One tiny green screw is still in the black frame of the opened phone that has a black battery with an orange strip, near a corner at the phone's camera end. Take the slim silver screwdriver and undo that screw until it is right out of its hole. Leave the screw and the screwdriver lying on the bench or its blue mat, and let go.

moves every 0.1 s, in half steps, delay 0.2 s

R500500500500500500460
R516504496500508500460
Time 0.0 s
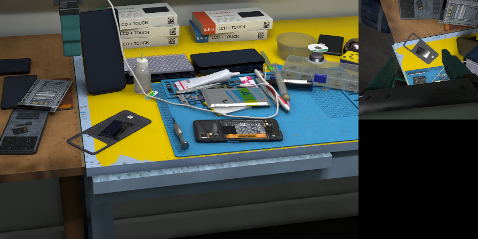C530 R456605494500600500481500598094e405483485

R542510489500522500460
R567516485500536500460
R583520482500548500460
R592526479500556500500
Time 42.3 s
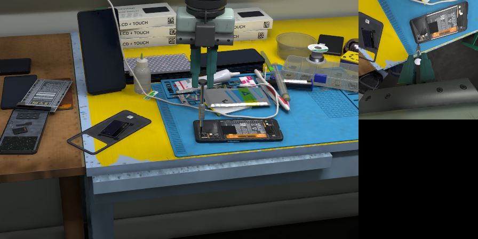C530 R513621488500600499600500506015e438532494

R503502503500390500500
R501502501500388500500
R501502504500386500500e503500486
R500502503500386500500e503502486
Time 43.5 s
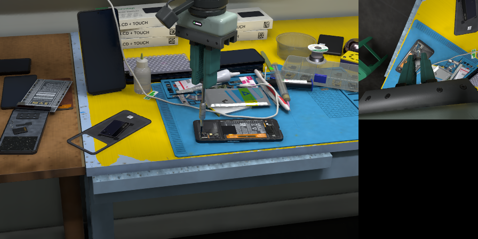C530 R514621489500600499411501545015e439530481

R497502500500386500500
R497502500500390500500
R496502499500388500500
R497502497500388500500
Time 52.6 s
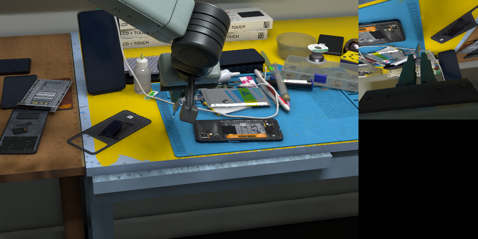C530 R503629492489575566402500483015e438546448

hold
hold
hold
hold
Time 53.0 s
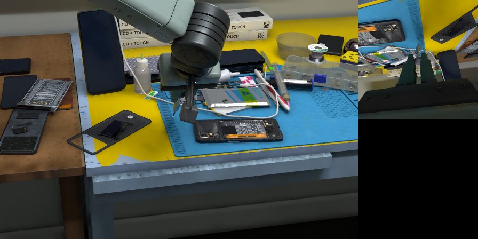C530 R503629492489575566402500483015e438546448

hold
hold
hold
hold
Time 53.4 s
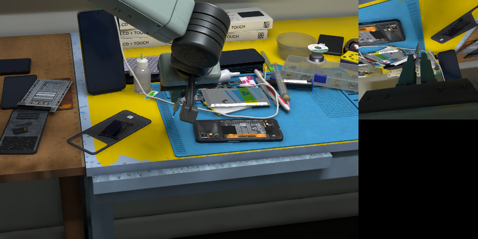C530 R503629492489575566402500483015e438546448

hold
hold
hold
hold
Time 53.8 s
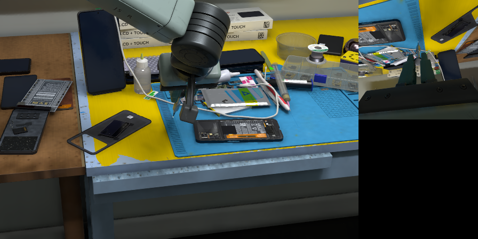C530 R503629492489575566402500483015e438546448

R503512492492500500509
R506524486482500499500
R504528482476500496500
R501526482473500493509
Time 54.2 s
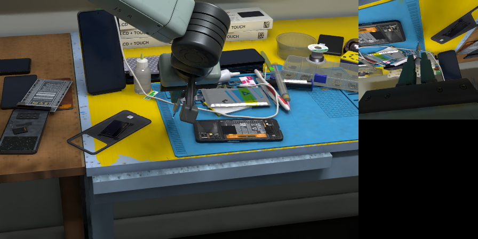C530 R504629492489576564402500483015e438546448

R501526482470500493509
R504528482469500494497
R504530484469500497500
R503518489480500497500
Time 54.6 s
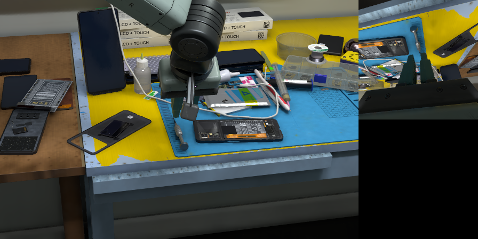C530 R504636487492589546402500483014e439541455

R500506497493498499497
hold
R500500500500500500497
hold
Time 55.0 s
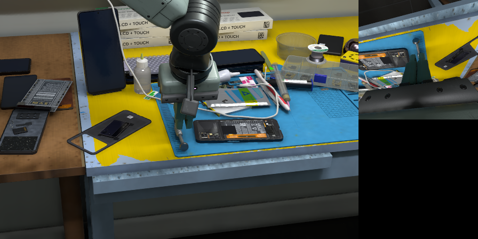C530 R505639485494593535402500482006e440540458

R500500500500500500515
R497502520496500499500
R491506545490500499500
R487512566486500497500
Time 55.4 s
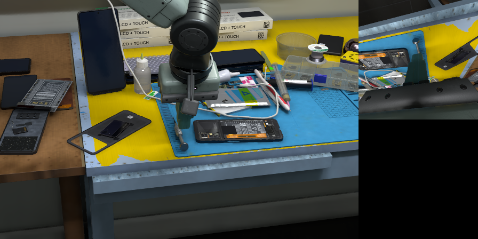C530 R505639486494594535402500482000e440540459

R484516578482500496500
R484516578477500497500
R484516575476498496500
R487516558475498494500
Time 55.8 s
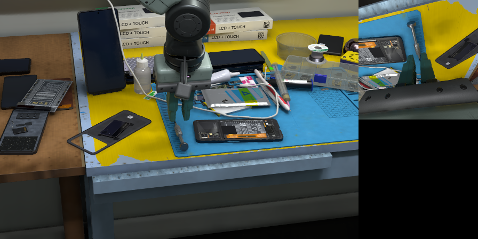C530 R502642500496597524402500482015e441536474

R491514540476500496500
R496512524480500497500
R499510510484500496500
R499506504490500499500
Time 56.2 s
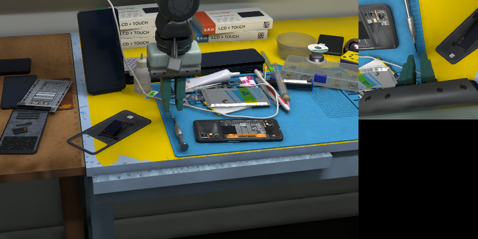C530 R500645511499600506402500481015e440535490

hold
R500502497
hold
hold
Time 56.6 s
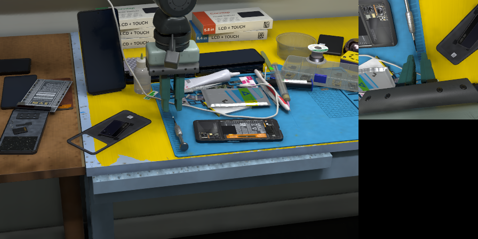C530 R499646512500600500402500481015e439536493

R500504500
R503510500
R503516500
R503522500499502499500
R501518501
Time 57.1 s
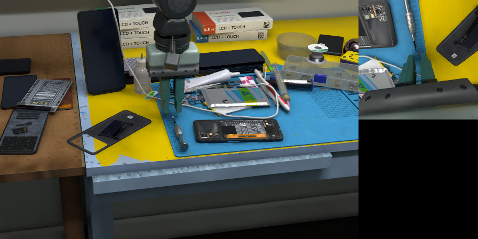C530 R500648512499600500402499481015e439537493

hold
hold
R500500500501500499497
hold
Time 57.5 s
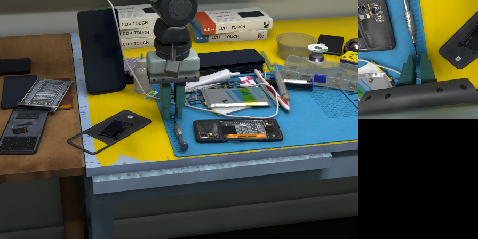C530 R500651512500600499402500482015e440540494

hold
R500500500499500501497
hold
R500500500500500500497
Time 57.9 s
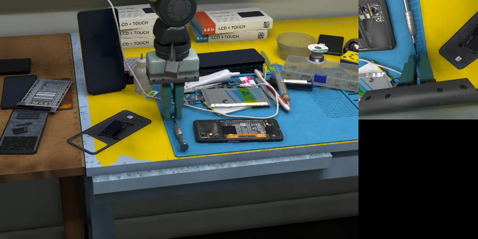C530 R500651512501600500402500482008e440540494

hold
hold
hold
hold
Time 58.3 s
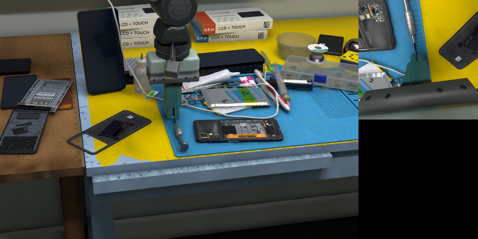C530 R500651512500600500402500482002e440540494

R499500507
R499500513
R499500513
R500500506500500500512
R499500501
hold
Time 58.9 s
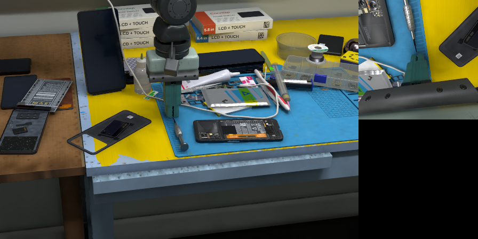C530 R500651514500600500402500482002e440540495

R500500500
hold
hold
hold
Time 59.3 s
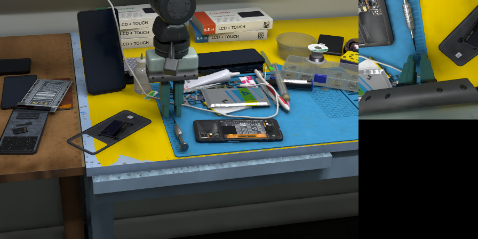C530 R499651514500600500402500482014e440540495

hold
R500464500500500500540
R500426500500500500540
R500412500500500500540
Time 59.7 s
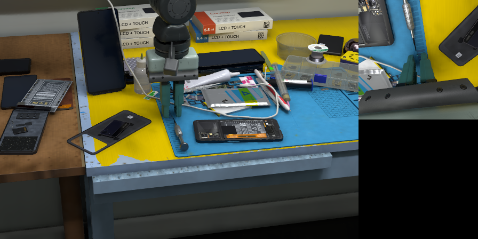C530 R499650514500600500402500482014e439538495

R499420499501500501540
R500448500501500501540
R500480500500500500533
hold
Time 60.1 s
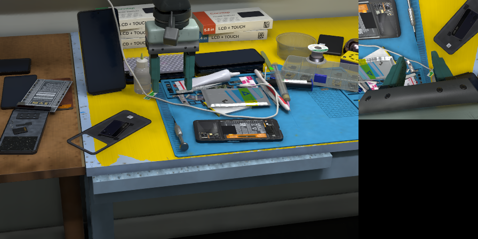C530 R499634514500600500402500482061e437527494

hold
hold
hold
hold
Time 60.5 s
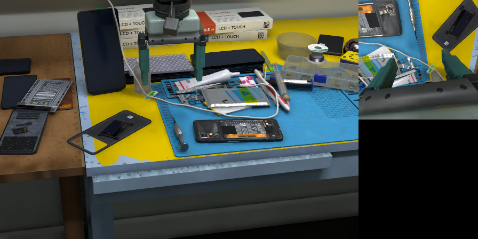C530 R499632514500600500402500482094e436526493

hold
hold
hold
hold
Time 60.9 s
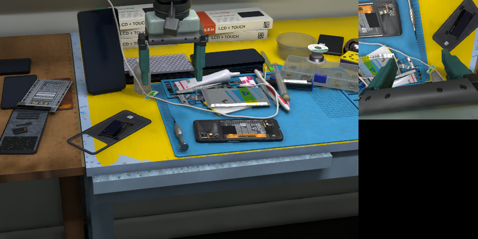C530 R499632514500600500402500482094e436526493

hold
hold
hold
hold
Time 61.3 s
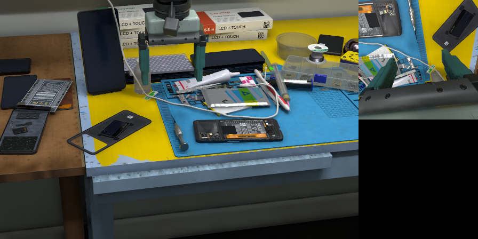C530 R499632514500600500402500482094e436526493

done
